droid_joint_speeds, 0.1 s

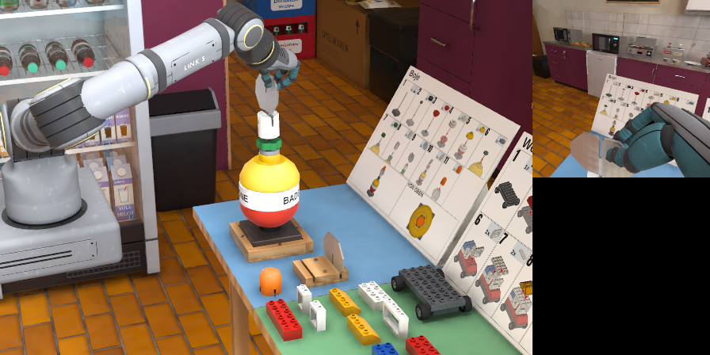R joints 91 71 110 106 -47 55 30, 484 -36 338, -1 62 -78, 100 1 -1, 0, tips 13 33 104, 18 44 106, 4 45 105. Torso joints 517. Base. Camera -53 -1454 805, 32 86 -40, 94 -35 -1

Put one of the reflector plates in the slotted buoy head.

[0.11, 0.04, -0.01, 0.17, -0.07, -0.21, 0.06, 1.00, 0.000, 0.000, 0.000, 0.000, 0.000, 0.000, 0.000, 0.000, 0.000, 0.000, 0.000, 0.000, 0.00]
